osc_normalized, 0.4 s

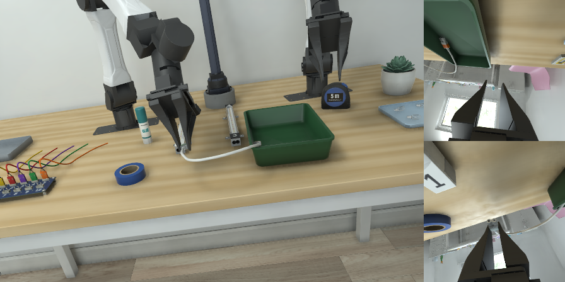R 412 -116 57, 70 1 -72, 11 99 13, 15. L 355 212 132, 72 -21 -66, 32 95 4, 30. Camera 1000 -76 317, -91 3 -40, 9 99 -15

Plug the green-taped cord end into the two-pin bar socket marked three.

[-0.050, 0.185, -0.075, -0.060, 0.112, -0.035, 0.86, 0.000, 0.000, 0.000, 0.000, 0.000, 0.000, 0.20]
